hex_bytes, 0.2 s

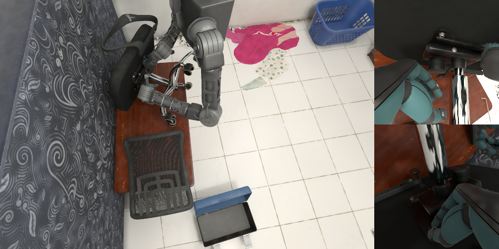R -247 1153 857, -54 46 70, -32 66 -68, 0, tips 16 36 124, 16 56 126, 6 43 67, -10 40 59. L -190 1173 675, 53 62 58, 82 -55 -17, 22, tips 15 -29 124, 21 -66 126, 4 -66 125, -12 -66 122. Base. Camera 1839, 1 94 34, 100 -1 0

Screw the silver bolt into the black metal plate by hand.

7FA7F180155B7FEABAFFF8008008008008008008018017F480080D7EC800800800800800800C49800800800800800800800800800800800800800800800
